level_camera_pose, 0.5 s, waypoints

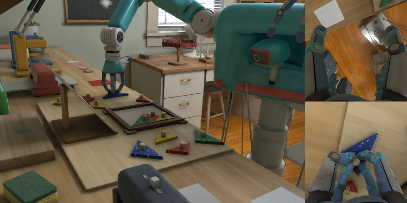R -147 337 1141, 1 100 0, 4 0 -100, 10, tips 0 -12 122, 12 0 122, 0 11 123, -12 0 122. L 319 52 620, 0 100 0, -81 0 58, 126, tips 0 73 123, 73 0 123, 0 -73 123, -73 0 123. Base. Camera 368, 1 31 95, 100 -3 0
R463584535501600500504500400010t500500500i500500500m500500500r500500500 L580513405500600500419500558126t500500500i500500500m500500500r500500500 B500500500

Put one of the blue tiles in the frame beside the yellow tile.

R465574533501600500500500400000t500509496i486500493m500485493r514500493
